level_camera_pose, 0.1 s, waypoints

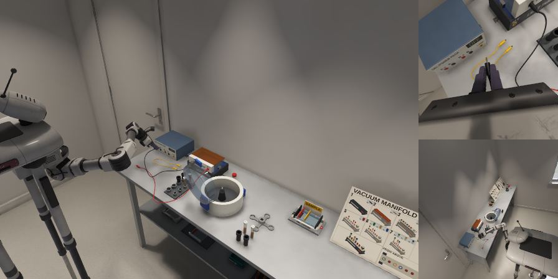R -363 1014 1563, 52 81 27, 47 -1 -88, 11. Base. Camera 1177, 0 52 85, 100 1 0
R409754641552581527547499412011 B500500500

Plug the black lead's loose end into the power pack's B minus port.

R412766650546581537563499423000
